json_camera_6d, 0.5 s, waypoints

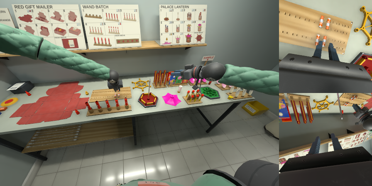R 235 -132 615, -57 -15 81, -78 42 -47, 36. L -194 -29 815, -6 40 92, 98 -13 12, 21. Base. Camera 614, 0 -75 -67
{"right": {"position": [0.235, -0.132, 0.615], "rotation": [0.266, 0.895, 0.358, -0.778, 0.418, -0.469], "gripper": 0.036}, "left": {"position": [-0.194, -0.029, 0.815], "rotation": [-0.166, -0.908, 0.384, 0.984, -0.130, 0.118], "gripper": 0.021}, "base": [0.000, 0.000, 0.000]}

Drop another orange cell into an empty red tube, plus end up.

{"right": {"position": [0.235, -0.132, 0.615], "rotation": [0.268, 0.899, 0.347, -0.781, 0.414, -0.468], "gripper": 0.036}, "left": {"position": [-0.194, -0.003, 0.854], "rotation": [-0.138, -0.909, 0.393, 0.988, -0.100, 0.115], "gripper": 0.021}, "base": [0.000, 0.000, 0.000]}
